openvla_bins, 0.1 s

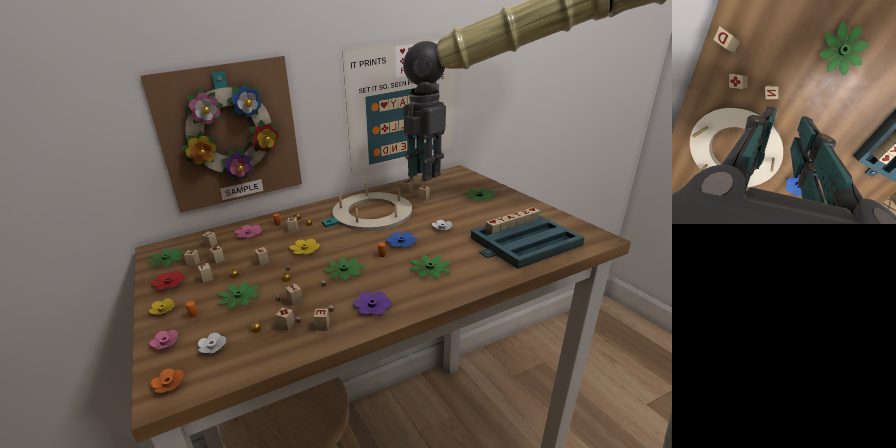R 205 -128 981, 9 89 45, 60 31 -74, 31. Base. Camera 1235, -9 -88 -46

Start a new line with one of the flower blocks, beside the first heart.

121 122 141 128 123 125 71 128 128 128
